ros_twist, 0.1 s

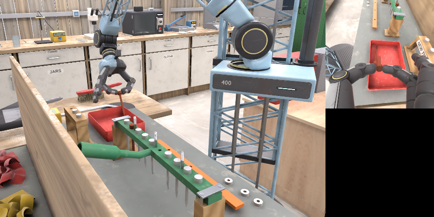R 239 -479 125, 49 52 -70, 78 -62 9, 13, tips 0 -21 157, 30 94 176, 0 16 159, -30 95 176. Camera 1210 144 495, -85 -38 -36, -40 92 -1

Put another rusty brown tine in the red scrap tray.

twist: {linear: {x: 0.001, y: 0.004, z: -0.121}, angular: {x: 0.00, y: 0.00, z: 0.00}}
gripper: {position: 0.000}
thumb: {thumb_x: 0.000, thumb_y: 0.000, thumb_z: 0.000}
index: {index_x: 0.000, index_y: 0.000, index_z: 0.000}
middle: {middle_x: 0.000, middle_y: 0.000, middle_z: 0.000}
ring: {ring_x: 0.000, ring_y: 0.000, ring_z: 0.000}
